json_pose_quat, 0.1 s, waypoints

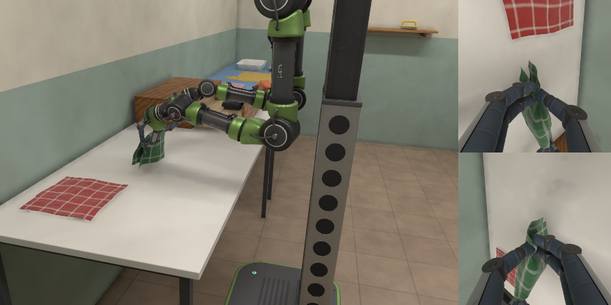R 553 -93 144, 46 18 -87, -81 -30 -50, 0, tips 0 -9 145, 12 4 146, -12 4 147. L 554 105 147, 47 -17 -86, 81 -29 50, 0, tips 0 8 145, 12 -6 146, -12 -4 146. Base. Camera -43 1327 642, 21 -91 -37, -97 -23 3
{"right": {"position": [0.553, -0.093, 0.144], "rotation": [0.212, -0.794, 0.551, -0.145], "gripper": 0.000, "thumb": [0.000, -0.009, 0.145], "index": [0.012, 0.004, 0.146], "middle": [-0.012, 0.004, 0.147]}, "left": {"position": [0.554, 0.105, 0.147], "rotation": [0.213, 0.790, 0.555, 0.150], "gripper": 0.000, "thumb": [0.000, 0.008, 0.145], "index": [0.012, -0.006, 0.146], "middle": [-0.012, -0.004, 0.146]}, "base": [0.000, 0.000, 0.000]}

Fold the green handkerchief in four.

{"right": {"position": [0.543, -0.093, 0.132], "thumb": [0.000, 0.001, 0.141], "index": [0.012, -0.003, 0.143], "middle": [-0.012, -0.005, 0.143]}, "left": {"position": [0.544, 0.105, 0.136], "rotation": [0.213, 0.790, 0.554, 0.150], "thumb": [0.000, -0.002, 0.140], "index": [0.012, 0.001, 0.142], "middle": [-0.012, 0.004, 0.142]}}
